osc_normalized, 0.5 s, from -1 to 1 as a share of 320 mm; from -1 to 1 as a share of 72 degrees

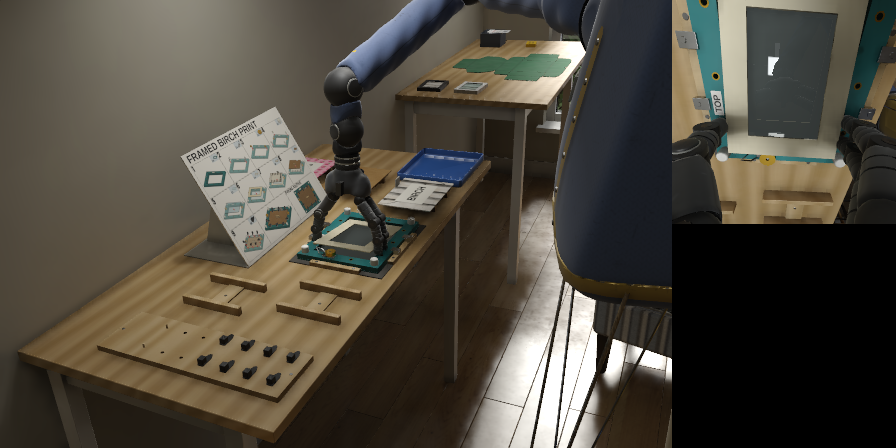R 620 -370 41, 2 10 -99, -98 20 1, 146, tips 0 -85 177, 15 83 178, -15 83 178. Base. Camera 228 1042 773, 26 -87 -43, -96 -26 -6

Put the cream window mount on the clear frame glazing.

[-0.004, -0.010, 0.000, 0.000, 0.000, 0.000, -0.72, 0.000, 0.000, 0.000, 0.000, 0.000, 0.000, 0.000, 0.000, 0.000, 0.000, 0.000, 0.000]
